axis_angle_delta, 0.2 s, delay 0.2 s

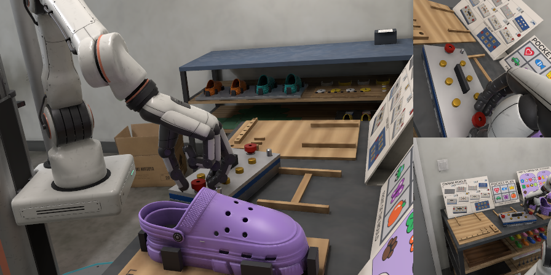R 423 -385 869, -1 -1 -100, 99 10 -1, 34, tips 21 39 176, 34 94 178, 9 94 177, -14 57 94, -30 56 84. Base. Camera 481 -1199 1224, -3 95 -31, 99 0 -11

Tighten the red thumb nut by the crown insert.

position: 0.0 -0.2 -0.1; rotation: 0.02 0.00 1.00 43.7; gripper: 3.4; thumb: 0.0 0.0 0.0; index: 0.0 0.0 0.0; middle: 0.0 0.0 0.0; ring: 0.0 0.0 -0.1; little: 0.0 0.0 0.0
base: 0.0 0.0 0.0
